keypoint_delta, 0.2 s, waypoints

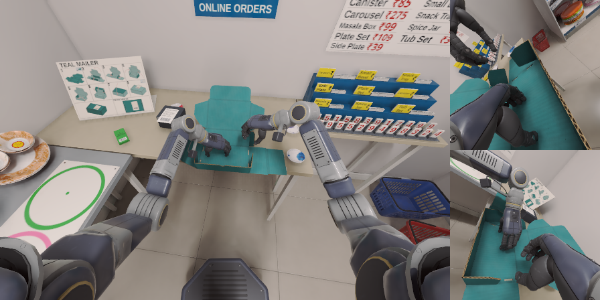R 106 486 467, -13 99 11, -83 -17 54, 32, tips 15 23 125, 21 70 126, 4 70 125, -12 70 121, -28 72 109. L -37 603 478, 0 99 16, -100 1 -8, 67, tips 14 -6 124, 19 -88 125, 4 -87 125, -13 -89 121, -28 -91 109. Base. Head 0 50. Camera 1470, 0 77 64, 100 0 0

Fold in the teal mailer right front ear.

R505503542517498495509505484i500500500m500500500r500500500l500500500 L497519499506500497497500495t501499500i502501500m500501500r500501500l500499500 B500500500
